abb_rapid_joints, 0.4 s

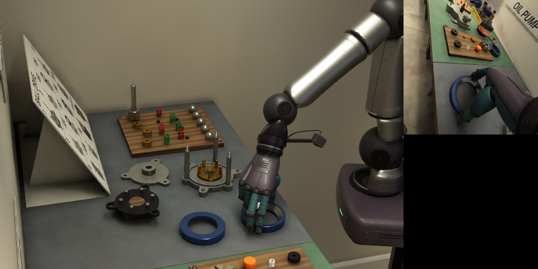R joints 15 6 47 116 33 34 -62, 369 276 1, 0 0 -100, 34 94 0, 96, tips 15 -11 123, 24 101 125, 6 101 125, -9 40 66, -21 39 59. Torso joints 493. Base. Camera 454 1466 844, 4 -88 -48, -100 -6 3
MoveAbsJ [15.1,5.6,47.4,116.2,33.2,34.2,-62.3], vmax, fine, tool0;
g_MoveTo 96.0;
Set_thumb [14.9,-10.6,123.2];
Set_index [24.0,101.1,124.7];
Set_middle [6.2,100.6,124.8];
Set_ring [-9.5,39.8,65.7];
Set_little [-20.9,39.1,59.3];
Set_torso [493.2];
Set_base [0.0,0.0,0.0];

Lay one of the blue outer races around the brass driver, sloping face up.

MoveAbsJ [15.4,4.9,47.3,116.0,33.7,35.2,-62.6], vmax, fine, tool0;
g_MoveTo 79.3;
Set_thumb [16.7,38.4,122.7];
Set_index [22.4,77.8,127.9];
Set_middle [6.1,82.6,125.3];
Set_ring [-9.5,39.7,61.1];
Set_little [-20.1,39.1,54.7];
Set_base [0.1,0.1,0.0];
